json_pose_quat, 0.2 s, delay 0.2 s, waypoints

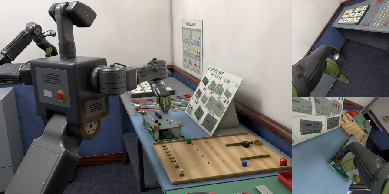R 540 -84 83, 0 -1 -100, -37 -93 1, 18, tips 15 29 124, 23 63 125, 6 63 125, -10 43 56, -22 42 51. L 300 501 321, -1 0 -100, -94 -35 1, 96, tips 15 12 123, 21 -106 124, 4 -106 125, -13 -107 122, -28 -104 102. Base. Camera -821 -1066 579, 75 61 -25, 62 -78 -5
{"right": {"position": [0.540, -0.084, 0.083], "rotation": [0.006, 0.982, -0.190, 0.000], "gripper": 0.018, "thumb": [0.015, 0.029, 0.124], "index": [0.023, 0.063, 0.125], "middle": [0.006, 0.063, 0.125], "ring": [-0.010, 0.043, 0.056], "little": [-0.022, 0.042, 0.051]}, "left": {"position": [0.300, 0.501, 0.321], "rotation": [0.003, 0.820, -0.572, -0.002], "gripper": 0.096, "thumb": [0.015, 0.012, 0.123], "index": [0.021, -0.106, 0.124], "middle": [0.004, -0.106, 0.125], "ring": [-0.013, -0.107, 0.122], "little": [-0.028, -0.104, 0.102]}, "base": [0.000, 0.000, 0.000]}

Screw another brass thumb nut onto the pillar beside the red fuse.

{"right": {"position": [0.540, -0.085, 0.084], "rotation": [0.004, 0.983, -0.183, 0.000], "gripper": 0.031, "thumb": [0.015, 0.022, 0.125], "index": [0.023, 0.070, 0.125], "middle": [0.006, 0.070, 0.125], "ring": [-0.010, 0.042, 0.058], "little": [-0.021, 0.041, 0.051]}, "left": {"rotation": [0.003, 0.820, -0.572, -0.001]}}
